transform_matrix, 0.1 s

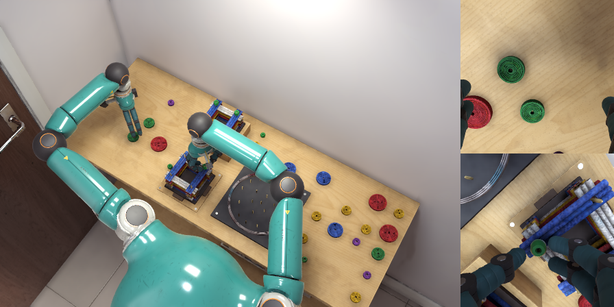R 397 208 113, 0 1 -100, -80 59 0, 22, tips 0 -20 146, 12 19 146, -12 18 146. L 426 540 78, -1 1 -100, 59 81 0, 126, tips 0 75 146, 12 -74 147, -12 -74 147. Base. Camera -199 -310 1612, 39 27 -88, 54 -84 -2
right matrix: -0.594 -0.805 0.000 0.397 -0.805 0.594 0.007 0.208 -0.006 0.004 -1.000 0.113; gripper: 0.022; thumb: 0.000 -0.020 0.146; index: 0.012 0.019 0.146; middle: -0.012 0.018 0.146
left matrix: -0.806 0.593 -0.008 0.426 0.592 0.806 0.009 0.540 0.012 0.002 -1.000 0.078; gripper: 0.126; thumb: 0.000 0.075 0.146; index: 0.012 -0.074 0.147; middle: -0.012 -0.074 0.147
base: 0.000 0.000 0.000

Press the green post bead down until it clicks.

right matrix: -0.593 -0.805 0.001 0.387 -0.805 0.593 0.006 0.215 -0.005 0.003 -1.000 0.117; gripper: 0.026; thumb: 0.000 -0.021 0.146; index: 0.012 0.021 0.146; middle: -0.012 0.021 0.146
left matrix: -0.806 0.593 -0.008 0.427 0.592 0.806 0.009 0.541 0.011 0.002 -1.000 0.078
